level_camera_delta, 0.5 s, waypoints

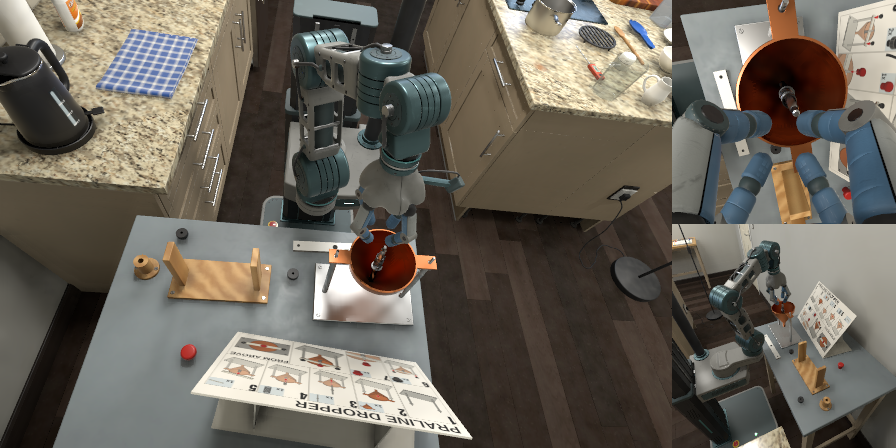R 164 556 333, 7 99 -15, -81 -3 -59, 38, tips 0 -28 157, 29 0 157, 0 29 158, -29 0 158. Base. Camera 846, 12 85 51, 99 -14 0

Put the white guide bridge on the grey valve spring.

R451506598472479474499i500500500m500500500r500500500 B500500500
